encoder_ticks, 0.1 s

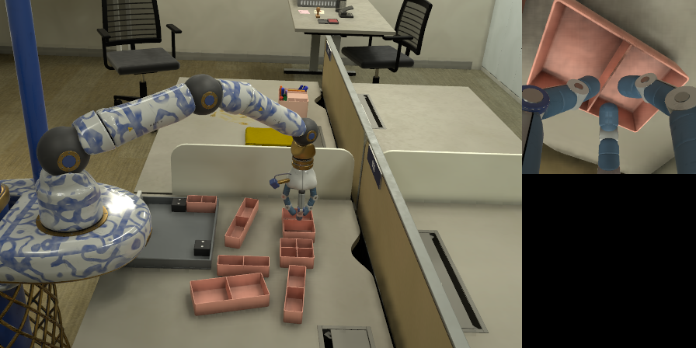R joints -30 69 -1 53 1 58 -63, 600 306 809, 0 -1 -100, -4 100 -1, 19, tips 0 -18 146, 15 9 146, -15 9 146. Torso joints 552. Base. Camera 519 -1142 1664, -2 89 -45, 100 4 4
1703,2829,2033,2655,2059,2707,1331,19,0,-18,146,15,9,146,-15,9,146,552,0,0,2048

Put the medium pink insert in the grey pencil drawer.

1704,2846,2034,2648,2058,2698,1331,17,0,-17,146,14,8,146,-13,8,146,552,0,0,2048
